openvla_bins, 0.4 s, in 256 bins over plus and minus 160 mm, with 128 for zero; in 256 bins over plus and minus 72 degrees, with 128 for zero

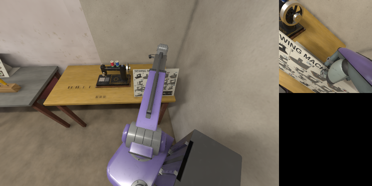R 148 -203 916, 1 84 54, -3 -54 84, 0, tips 15 40 121, 24 52 120, 5 53 123, -8 29 64, -17 31 57. Base. Head -55 52. Camera 1670, 0 -61 -79

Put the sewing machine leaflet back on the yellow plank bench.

127 115 152 116 128 128 0 128 128 128 128 128 128 128 128 128 128 128 128 128 128 128 128 128 128 128 128
